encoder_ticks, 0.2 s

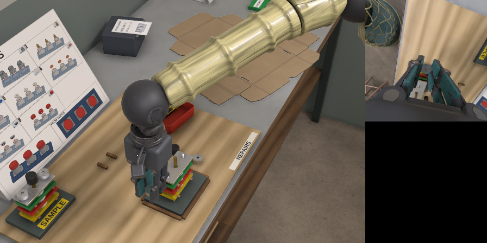R joints 125 13 72 101 -58 -75 -30, 622 155 935, 0 1 -100, 95 33 1, 21. Torso joints 435. Camera 46 577 1774, 55 -49 -68, -67 -74 -1
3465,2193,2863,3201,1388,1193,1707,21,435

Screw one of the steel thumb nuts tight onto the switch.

3471,2239,2856,3212,1386,1174,1674,11,436
